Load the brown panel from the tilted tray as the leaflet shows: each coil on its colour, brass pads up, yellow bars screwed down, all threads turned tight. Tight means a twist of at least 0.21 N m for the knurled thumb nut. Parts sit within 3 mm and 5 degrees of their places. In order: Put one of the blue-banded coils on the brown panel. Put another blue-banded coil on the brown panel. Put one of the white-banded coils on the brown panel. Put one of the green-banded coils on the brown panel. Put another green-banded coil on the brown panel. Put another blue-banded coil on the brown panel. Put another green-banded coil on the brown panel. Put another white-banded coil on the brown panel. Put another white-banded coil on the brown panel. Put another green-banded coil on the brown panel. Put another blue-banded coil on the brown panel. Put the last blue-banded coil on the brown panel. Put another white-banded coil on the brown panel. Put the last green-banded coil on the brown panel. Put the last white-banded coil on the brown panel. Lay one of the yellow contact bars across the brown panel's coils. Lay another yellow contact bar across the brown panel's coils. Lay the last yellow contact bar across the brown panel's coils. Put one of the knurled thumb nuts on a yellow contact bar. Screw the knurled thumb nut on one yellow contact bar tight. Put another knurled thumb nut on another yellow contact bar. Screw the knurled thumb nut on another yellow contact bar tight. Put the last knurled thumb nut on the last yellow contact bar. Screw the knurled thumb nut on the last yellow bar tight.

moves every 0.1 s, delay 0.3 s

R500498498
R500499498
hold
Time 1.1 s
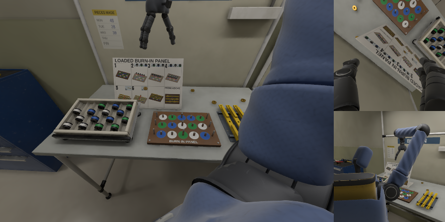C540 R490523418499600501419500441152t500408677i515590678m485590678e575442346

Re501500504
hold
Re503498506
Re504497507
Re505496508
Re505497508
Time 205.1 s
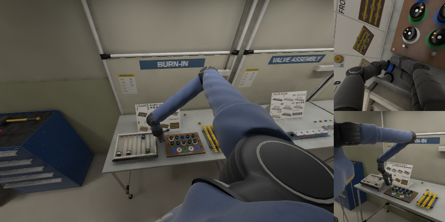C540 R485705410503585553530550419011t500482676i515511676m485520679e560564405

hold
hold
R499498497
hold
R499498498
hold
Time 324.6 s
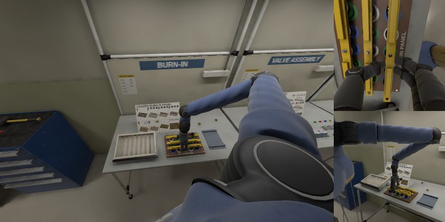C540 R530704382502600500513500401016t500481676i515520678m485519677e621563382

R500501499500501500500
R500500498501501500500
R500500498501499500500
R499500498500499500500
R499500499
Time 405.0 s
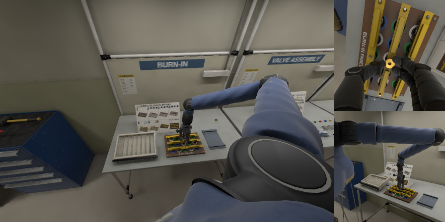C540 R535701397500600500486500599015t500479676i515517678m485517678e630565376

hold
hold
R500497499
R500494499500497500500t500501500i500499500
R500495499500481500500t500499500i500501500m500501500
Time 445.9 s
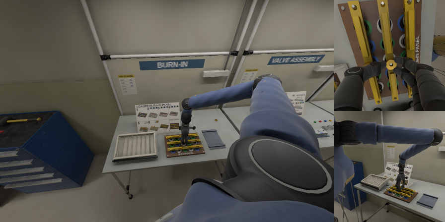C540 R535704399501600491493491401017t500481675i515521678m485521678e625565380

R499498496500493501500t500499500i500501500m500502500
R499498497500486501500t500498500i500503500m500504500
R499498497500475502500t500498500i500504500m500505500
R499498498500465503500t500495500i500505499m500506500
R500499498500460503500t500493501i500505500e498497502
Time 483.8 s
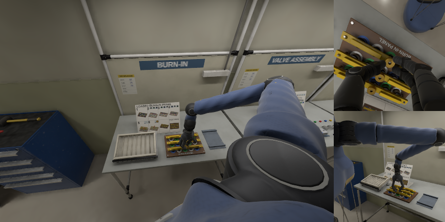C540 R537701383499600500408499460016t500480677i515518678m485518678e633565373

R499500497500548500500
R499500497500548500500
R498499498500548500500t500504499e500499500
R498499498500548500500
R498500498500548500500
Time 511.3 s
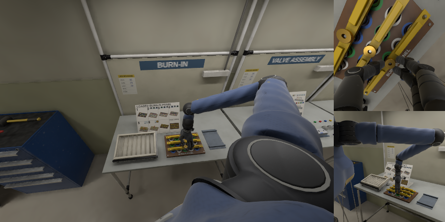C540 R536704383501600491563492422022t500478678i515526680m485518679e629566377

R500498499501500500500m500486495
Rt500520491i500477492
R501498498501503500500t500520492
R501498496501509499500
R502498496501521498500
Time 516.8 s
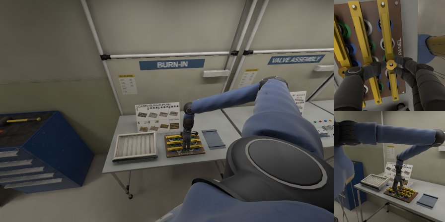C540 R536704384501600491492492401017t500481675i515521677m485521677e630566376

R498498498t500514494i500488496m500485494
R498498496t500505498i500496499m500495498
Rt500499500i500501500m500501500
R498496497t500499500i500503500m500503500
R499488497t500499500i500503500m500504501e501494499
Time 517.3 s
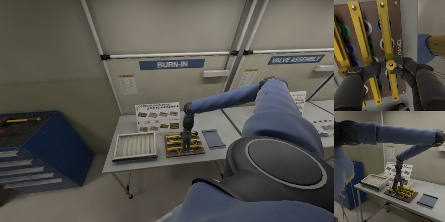C540 R536704383501600491492491401018t500480675i515521678m485521677e630567376

R499479498m500503500
R500468499m500501500
R500460499t500495500i500504500m500503500
R501455493t500485501i500512500m500512501
R501453486t500482501i500516500m500516501
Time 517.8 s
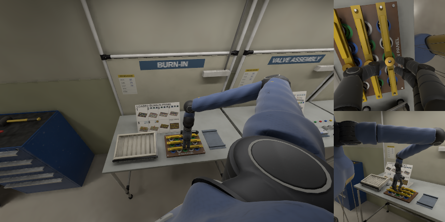C540 R536696383500600491491491401024t500478675i515524678m485524677e632563374

R502456475
R504462467t500493500m500507500
R504470467
R503477472
R502484480
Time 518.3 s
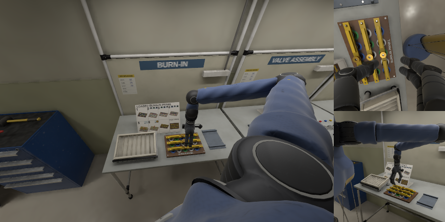C540 R538673374500600492491492401058t500460676i515540678m485540678e640558368

R501490487
R500495493
hold
hold
hold
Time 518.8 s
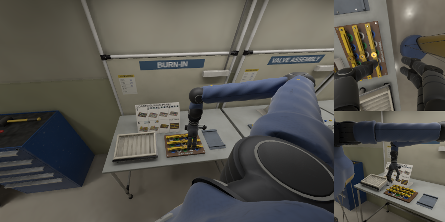C540 R539666365500600492491492401060t500458676i515541678m485540678e643557365

hold
hold
hold
hold
hold
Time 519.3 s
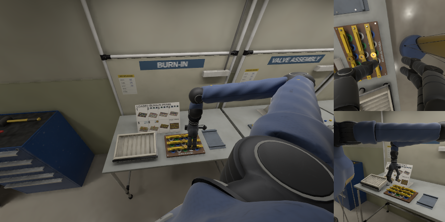C540 R539666365501600491491491401060t500458676i515541678m485540678e642557365

hold
hold
hold
hold
hold
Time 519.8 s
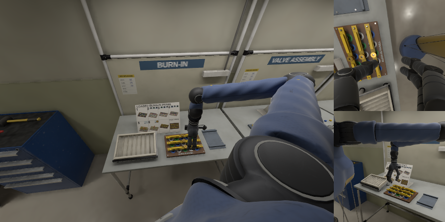C540 R539666365501600491491491401060t500458676i515541678m485540678e642557365

done
